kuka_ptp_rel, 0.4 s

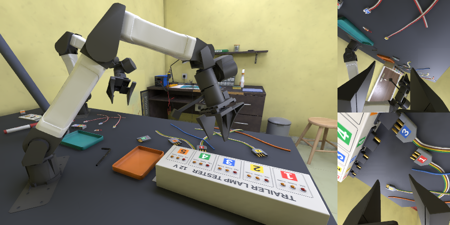R joints -1 37 69 55 107 -14, 526 -368 66, 30 -29 -91, -13 93 -34, 62. L joints 25 -10 129 33 44 -35, 275 83 96, -1 -79 -61, 95 18 -25, 75. Camera 254 -734 279, 31 91 -30, 95 -33 -2

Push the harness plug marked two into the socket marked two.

R: PTP_REL {A1 0.23, A2 1.02, A3 -2.20, A4 -3.93, A5 5.36, A6 12.66}
